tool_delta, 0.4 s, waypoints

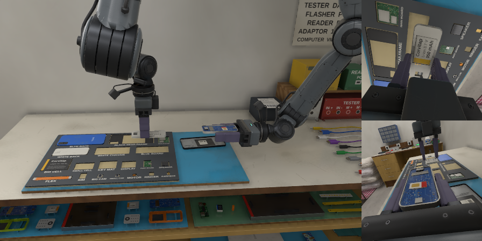R 121 400 810, -100 -1 -9, -10 0 100, 49. L -109 402 823, 0 100 0, 10 0 -100, 42. Base. Camera 499, 1 40 91, 100 -1 0

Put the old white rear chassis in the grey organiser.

R500500500500500500486 L407485540500500500490
